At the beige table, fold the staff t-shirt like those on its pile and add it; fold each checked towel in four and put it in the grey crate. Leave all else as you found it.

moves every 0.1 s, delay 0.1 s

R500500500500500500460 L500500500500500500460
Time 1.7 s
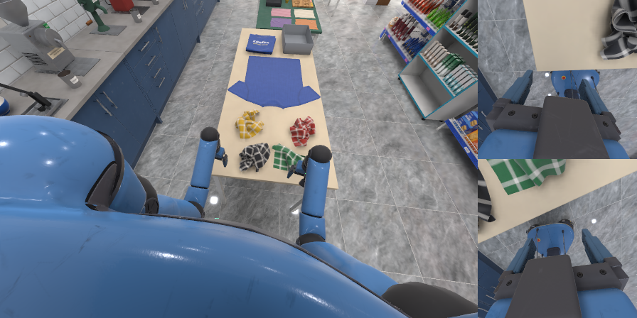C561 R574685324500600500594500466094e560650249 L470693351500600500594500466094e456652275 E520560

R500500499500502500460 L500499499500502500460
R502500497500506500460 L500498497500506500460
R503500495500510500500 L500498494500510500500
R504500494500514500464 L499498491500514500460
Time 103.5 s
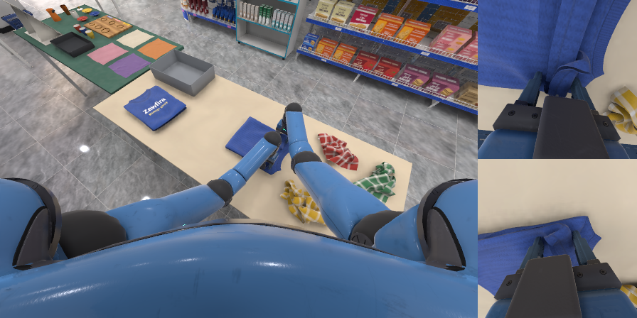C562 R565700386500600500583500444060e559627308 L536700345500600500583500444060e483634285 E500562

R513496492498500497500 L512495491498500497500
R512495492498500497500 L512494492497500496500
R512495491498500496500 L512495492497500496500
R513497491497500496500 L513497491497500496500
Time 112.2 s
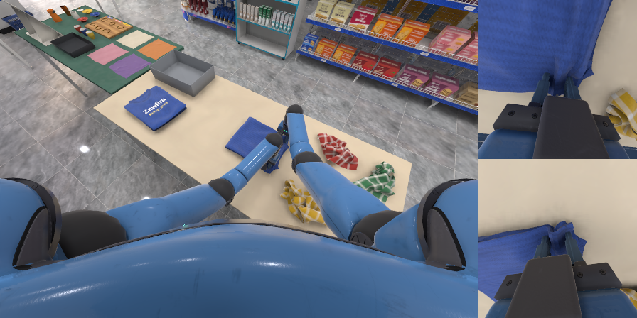C562 R566702387500600501583501444031e560626309 L538702345500600501583500444030e484634287 E500562

R498505500499500500497 L498504501500500500497
hold
R499505499500500500497 L498504500499500500497
hold
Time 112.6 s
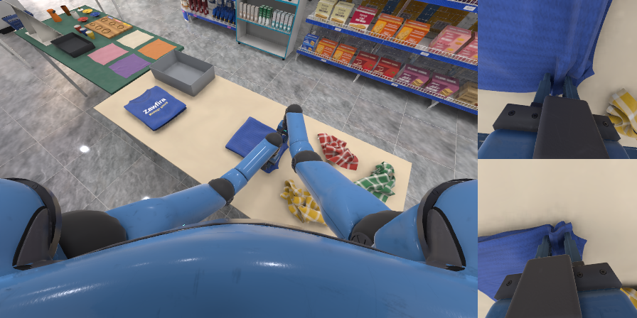C562 R566701388500600501583500444027e560626310 L538702345500600501583500444026e484634287 E500562

R500505499499500500497 L499504500500500501497
hold
L499504500499500500497
hold
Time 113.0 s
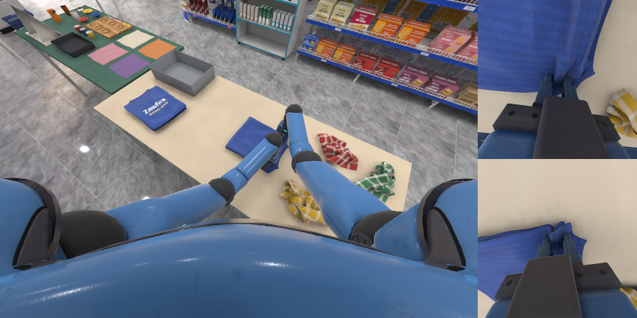C562 R566701388500600501583500444026e560626310 L538702345500600501583500444023e484633287 E500562

R500505499499500500497 L499504500500500500497
hold
R500505499499500500497 L499504500499500500497
hold
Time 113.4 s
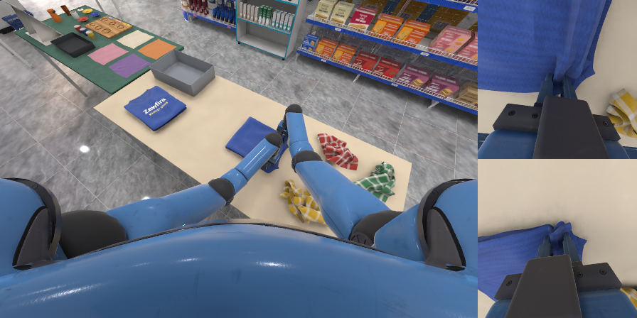C562 R566701388500600500583500444024e560626310 L538702345500600501583500444020e484634287 E500562

R500505499500500500497 L499504500500500501497
R500505499500500500490 L499504500500500501490
L499504500499500500491
R500505499499500501491 L499504500499500500494
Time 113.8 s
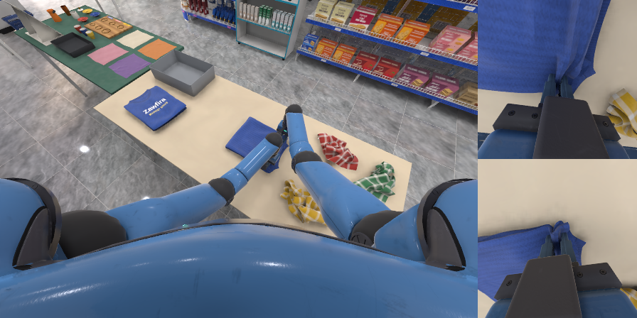C562 R566701388500600501583500444017e560626310 L538702346500600501583500444012e484633287 E500562

R500505499499500501491 L499504500500500500494
R500506499499500500493
R500505499499500500493
R500505499499500500494
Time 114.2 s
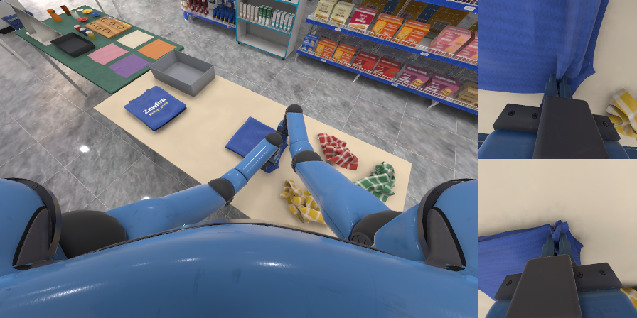C562 R566701388500600501583500444012e560626310 L538702346501600501583500444008e484634287 E500562

hold
L498504500499500501540
L499502500499500501540
L500498500500500501540
L501496499500500500540
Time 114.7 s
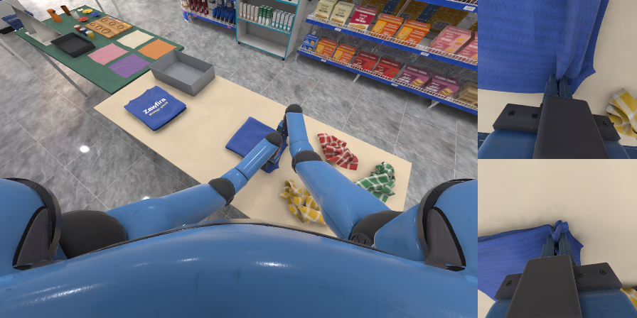C562 R566701388500600500583500444012e560625310 L538701345500600500583500444008e484633287 E500562

L503495498499500500540
L504495498499500500540
L504495498500500500540
L504494498500500500529
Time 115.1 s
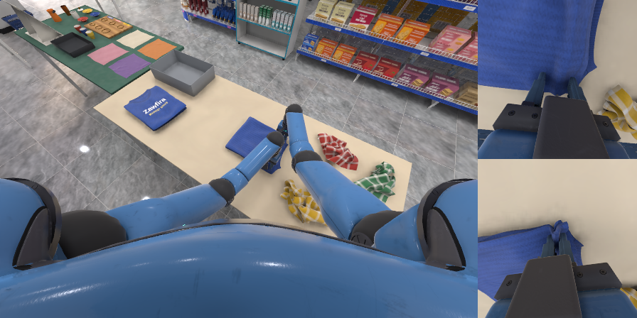C562 R566701387500600500583500444012e560625310 L539699344500600500583500444048e485633286 E500562

L505493497
L506493497
L506494497
L505495499
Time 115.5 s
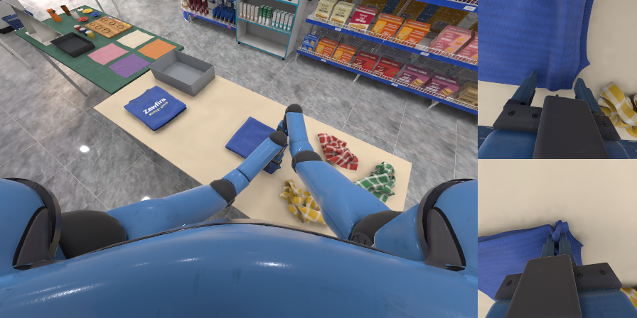C562 R566701388500600500583500444012e560625310 L541696343500600500583500444075e485634285 E500562

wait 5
L500501501
hold
hold
hold
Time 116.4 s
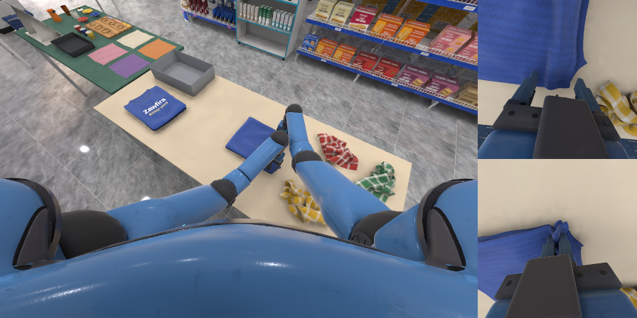C562 R566701388500600500583500444012e560625310 L542695342500600500583500444075e486633285 E500562

R499505500 L500501502 B499499500
R497505501 L498501503 B498497500
R494505502 L495500504 B497495500
R492505504 L493500506 B495493500
R491505505 L491501507 B493491500
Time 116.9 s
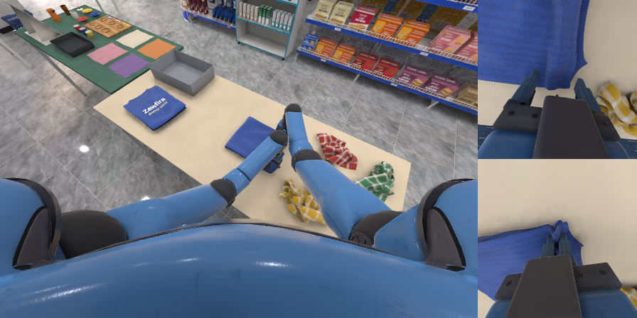C562 R565701388500600500583500444012e559624311 L541695343500600500583500444075e486633286 E500562

R489505506 L490501507 B493489500
R488505506 L490500508 B493489500
R489506506 L489500509 B492489500
R489505506 L490501508 B493489500
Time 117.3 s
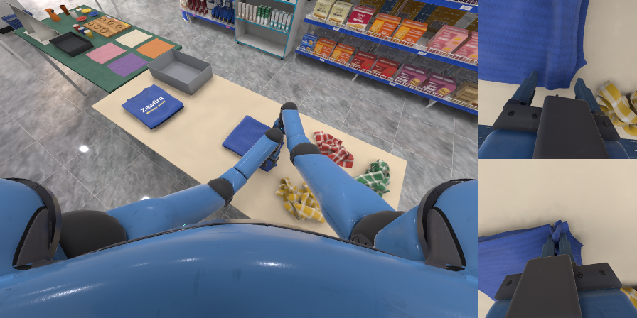C562 R560701392500600500583500444012e557620315 L536695346500600500583500444075e483634287 E500562

R490505504 L491500507 B494490500
R493506504 L493500506 B495493500
R495505502 L495501504 B496495500
hold
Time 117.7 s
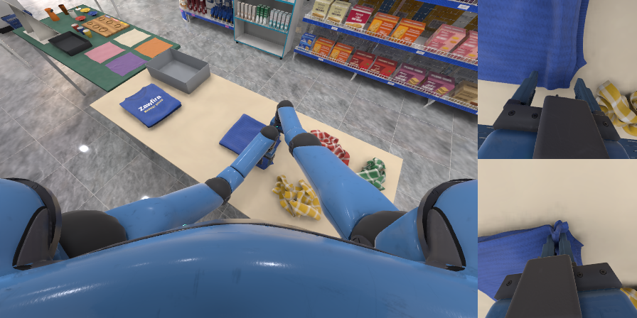C562 R556701394500600500583500444012e555613321 L532695349500600500583500444075e481634288 E500562

L499501502
hold
hold
R500505498 L501500501
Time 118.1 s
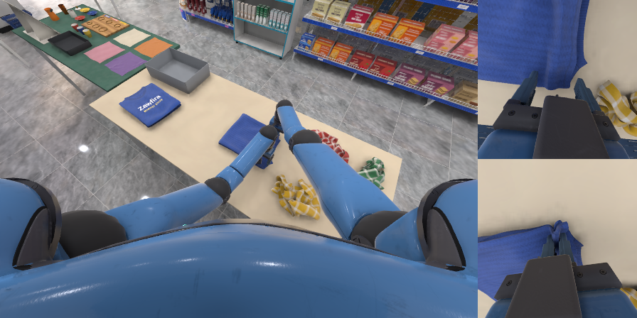C562 R555701395500600500583500444012e555612321 L531695349500600500583500444075e481634288 E500562

hold
hold
hold
R500501501500500500500 L500505501502500503491
